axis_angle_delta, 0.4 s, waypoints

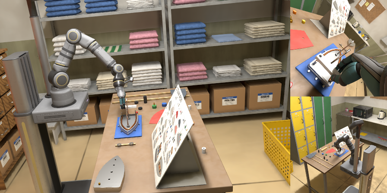R 431 -106 87, 3 0 -100, 3 -100 0, 12, tips 13 27 104, 17 52 105, 3 52 105. Base. Camera 584 -1634 728, -2 93 -36, 100 -2 -9

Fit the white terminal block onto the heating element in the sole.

position: -0.3 -0.2 0.1; rotation: 0.03 -0.74 0.67 2.9; gripper: 0.1; thumb: 0.1 1.9 -0.7; index: 0.1 -1.3 -0.5; middle: 0.0 -0.7 -0.3
base: 0.0 0.0 0.0
